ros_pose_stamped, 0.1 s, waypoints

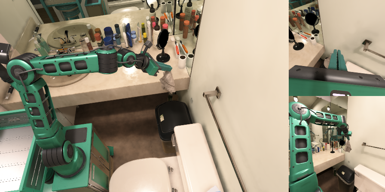R 889 232 1168, 73 27 -63, 35 -94 1, 3. Camera 747 -408 1835, 0 59 -81, 99 -11 -9
pose: {position: {x: 0.8886, y: 0.2319, z: 1.1677}, orientation: {x: -0.889, y: -0.162, z: -0.421, w: 0.073}}
gripper: {position: 0.0030}

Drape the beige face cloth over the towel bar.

pose: {position: {x: 0.8975, y: 0.1842, z: 1.1964}, orientation: {x: -0.893, y: -0.132, z: -0.426, w: 0.056}}
gripper: {position: 0.0023}
